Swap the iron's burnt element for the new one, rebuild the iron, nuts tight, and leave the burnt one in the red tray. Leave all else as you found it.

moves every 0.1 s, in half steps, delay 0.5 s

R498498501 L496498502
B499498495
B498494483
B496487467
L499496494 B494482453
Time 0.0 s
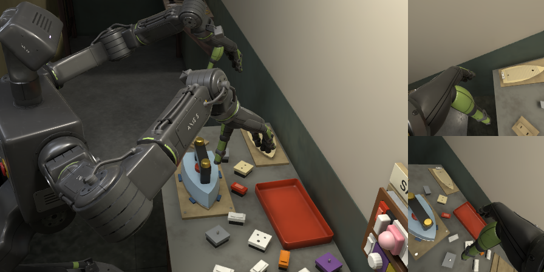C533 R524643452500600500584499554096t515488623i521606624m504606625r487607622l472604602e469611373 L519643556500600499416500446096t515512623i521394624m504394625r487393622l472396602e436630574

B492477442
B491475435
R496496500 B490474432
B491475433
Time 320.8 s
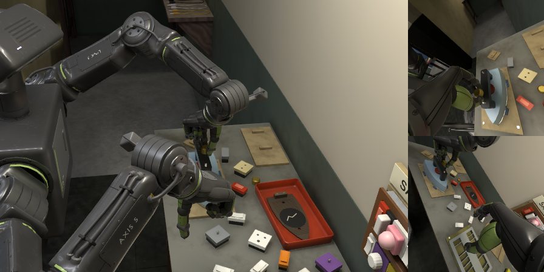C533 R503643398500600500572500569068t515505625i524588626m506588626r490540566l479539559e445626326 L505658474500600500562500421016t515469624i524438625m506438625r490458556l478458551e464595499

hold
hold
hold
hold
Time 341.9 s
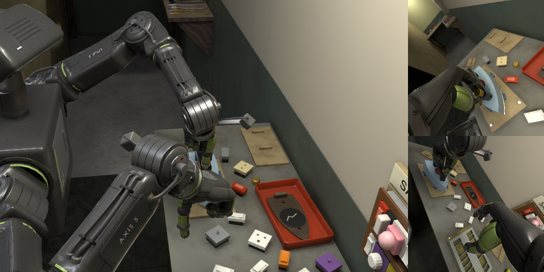C533 R503643398500600500572500569068t515505625i524588626m506589626r490540566l479539559e445626326 L505663471501600499488499401015t514469624i524438625m506439625r490460563l479461557e466597510

L498496501499600498500e473524593
L498498501500600500500r500499498l500499498
L498498501500598500500
L498496501500596500500e475546572
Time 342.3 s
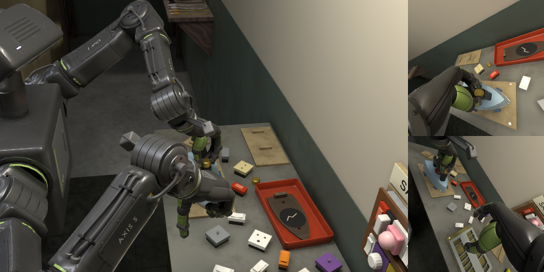C533 R503643398500600500572499569068t515505625i524588626m506588626r490540566l479539559e445626326 L505663472500600500423500436015t514469624i524438625m506439625r490460560l479459554e462595525

L498498501500590500500r500499499
L498498501499584498500
L496496502499582498500
L498496501500582500500e516574517
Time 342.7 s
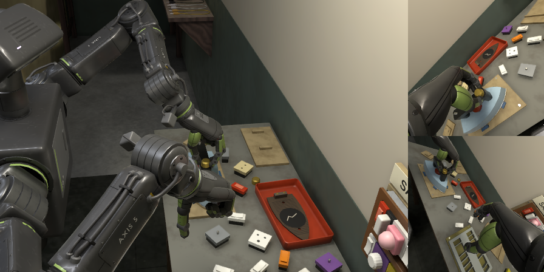C533 R503643398500600500572500569068t515505625i524588626m506588626r490540566l479539559e445626326 L506663472501600500401501516015t515469624i524438625m506439625r490459557l478459552e456604549

L498498501500582500500e533600501
L496498502500588500500e538594483
L496498502502596499500
L496498502502602499500
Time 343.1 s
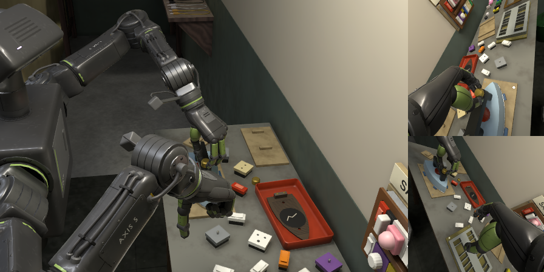C533 R503643398500600500572500569068t515505625i524588626m506588626r490540566l479539559e445627326 L506663472501600500426501567015t515469624i525438625m506440625r490458556l478459551e453611557

L496498502500602500500
L496498502498602501500e545502423
L495498502499602498500
L495498502501600497500e535482415
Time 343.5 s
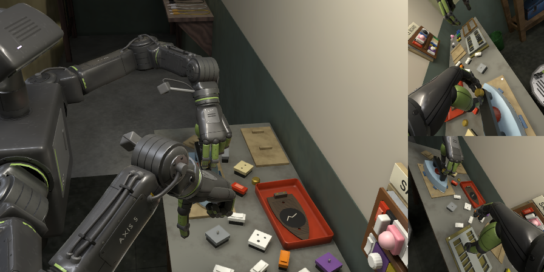C533 R503643398500600500572500569068t515505625i524588626m506588626r490540566l479539559e445626326 L506663472500600500490500600015t516469624i525438625m507440625r490458556l478459551e461632555

L495498502502600499500e529460411
L497498503502594499500e517444418
L497498503502584499500e506432425
L497498503502580499500e495414424
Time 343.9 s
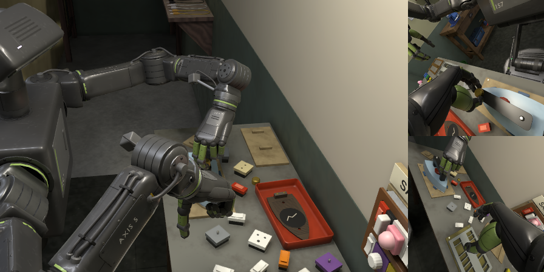C533 R503643398500600500572500569068t515505625i524588626m506588626r490540566l479539559e445626325 L506663472500600499555501584015t515470624i525438625m507440625r490458556l478459551e469635543

L497498503502580499500t503484495i498508498m499506497r499499499e484408420
L498498505500574500500e481426427
L498498505500554500500e485456450
L500498504500532500500
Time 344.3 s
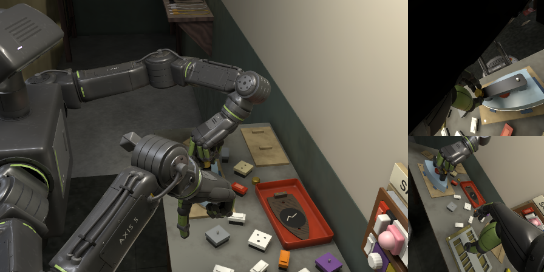C533 R503643398500600500572500569068t515505625i524588626m506588626r490540566l479539559e445626326 L505664471500600498596500526015t515470624i524439625m506440625r490458556l478459551e475627526

L500498504500514500500
Le497494493
hold
hold
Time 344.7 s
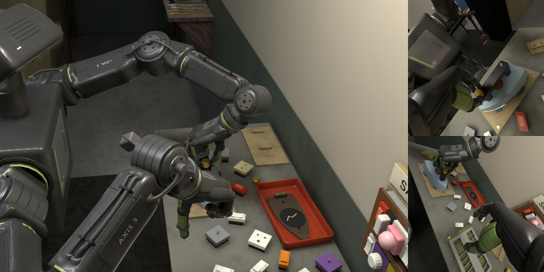C533 R503643398500600500572500569068t515505625i524588626m506588626r490540566l479539559e445626326 L505664471501600499595499468015t516470624i524439626m506440625r490457556l478459551e472608508

hold
L496490502499490498500t501491497i499505498m500503498
L496484502499478498500t500498500i500501500m500501500
L498482501500460500500t500502500i500498500m500498500e504512520
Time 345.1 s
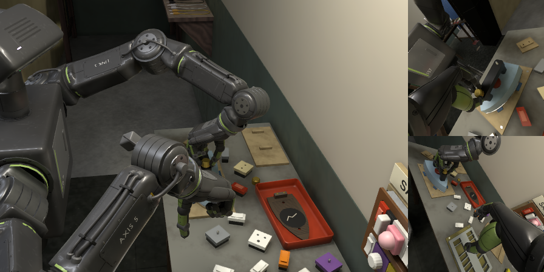C533 R503643398500600500572500569068t515505625i524588626m506588626r490540566l479539559e445626326 L505664471501600499592499462015t516470624i524438626m506440625r489457556l478459551e471607506

L498484501500442500500t500504500i500496500m500496500e508524538
L499492503500422500500t500508500i500491500m500491500r500501501l500501501e506528559
L499498503499410498500i500491500m500490500r500501502l500501504e500526579
L496500502499404498500r500502506l500501503e495534594
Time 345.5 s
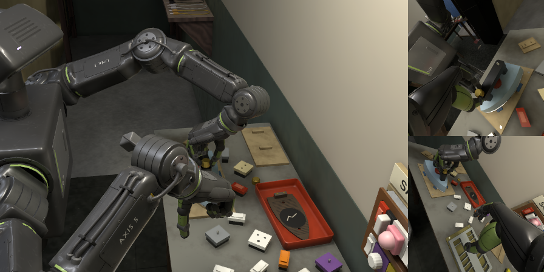C533 R503643398500600500572500569068t515505625i524588626m506588626r490540566l479539559e445626326 L505663471501600499594498467016t516470624i524438626m506440625r489457556l478459551e471607507

L496498502498402501500t499502500m501496500r500501504l501501506e483536601
L497498503498402501500l501501504e474530599
L498496501499402498500r501502503l501501504
L498496501499402498500r501502503
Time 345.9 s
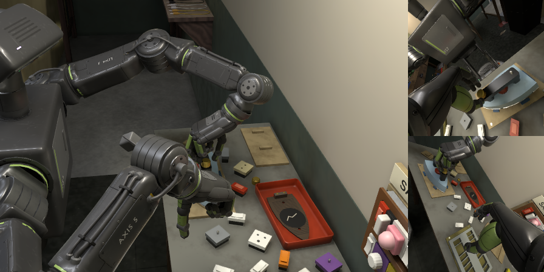C533 R503643398500600500572500569068t515505625i524588626m506588626r490540566l479539559e445626326 L506661471502600500597498524031t516477624i524430626m506431625r490458557l478459553e472611520

L496498502497400499500r500501503e447474573
L496500502497402499500
L498498501499404498500e442438536
L498498501500406500500r500499501
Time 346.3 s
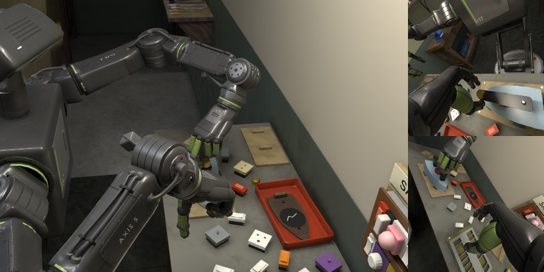C533 R503643398500600500572500569068t515505625i524588626m506588626r490540566l479539559e445626326 L506660472502600500555499583036t515479624i524427626m506428625r490460562l478461558e467617541

L496498502498408501500e444404487
L496498500497412499500r500499501
L497496499499416498500e443376414
L497498499500418500500
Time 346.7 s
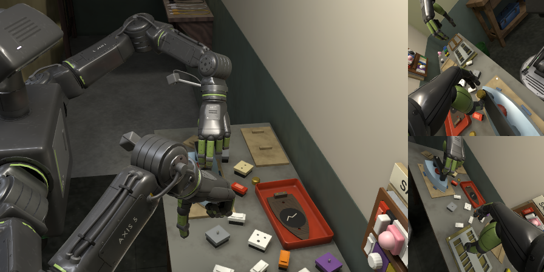C533 R503643398500600500572500569068t515505625i524588626m506588626r490540566l479539559e445626326 L506660472502600500493500600036t515479624i524427626m507427625r490461565l479461559e458612552

L497498499498418501500e434386335
L499496503498416501500e438414324
L500496504500412500500e455454354
L499498503500410500500e482486403
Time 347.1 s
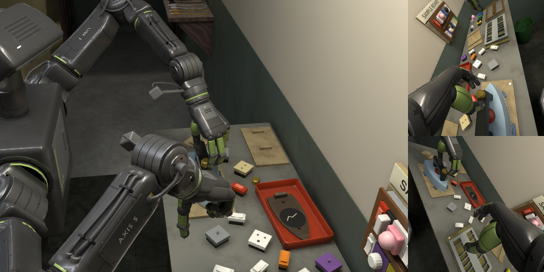C533 R503643398500600500572500569068t515505625i524588626m506589626r490540566l479539559e445626326 L506660472502600501427501568037t515479624i524427626m507427625r490460566l479461559e443585544

L501500502499408498500e510506443
L503498501499406498500e538520472
L502500499500402500500e560532487
L500500500500402500500e576544493
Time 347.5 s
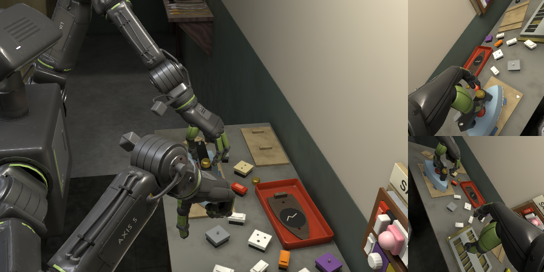C533 R503643398500600500572499569068t515505625i524588626m506588626r490540566l479539559e445626326 L506660472501600501401501512037t515479624i524427626m507427625r490460566l479461559e431566510

L500500500500402500500e582554499
L498500501500402500500e586566502
L498500501500402500500e586576506
L499500503498402501500e583586510
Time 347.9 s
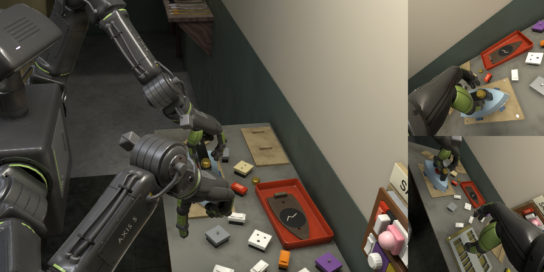C533 R503643398500600500572500569068t515505625i524588626m506588626r490540566l479539559e445626326 L506660471502600500417502444037t515479624i524427626m507427625r490460566l479461559e437570502

L499500503498402501500e574592514
L499500503500402500500e562592512
L498502505500416500500e533552494
L496506506501434502500e492492458
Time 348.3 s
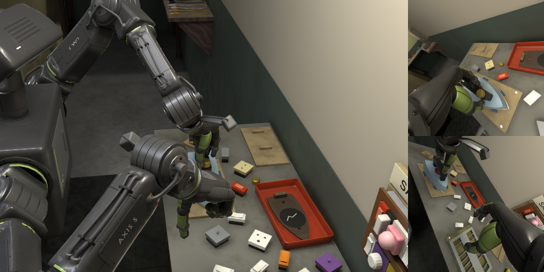C533 R503643398500600500572499569068t515505625i524588626m506588626r490540566l479539559e445626326 L505660471502600500468501405037t515479624i524427626m507427625r490460566l479461559e451579502

L495506502498448501500e473466438
L496506502497460499500e477476447
L499508503499476498500e487490466
L500504504500490500500e495498485
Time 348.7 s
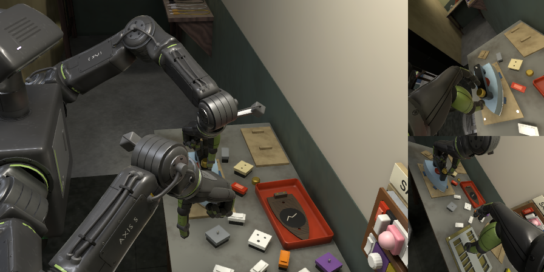C533 R503643398500600500572500569068t515505625i524588626m506589626r490540566l479539559e445626326 L505661471501600500545499411037t515479624i524427626m507427625r490460566l479461559e468600504

hold
hold
L498498501
hold
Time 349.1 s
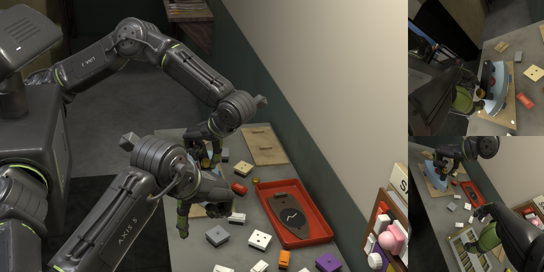C533 R503643398500600500572499569068t515505625i524588626m506589626r490540566l479539559e445626326 L505663471502600500570498429037t515479624i524427626m507427625r490460566l479461559e463595493

hold
L497500503499502498500t500495500i500506500m500505500
L497502503499504498500
L497500503500506500500t500495500i500507500m500505500e505504507
L498498501500506500500t500495500i500507500m500505500e507506510
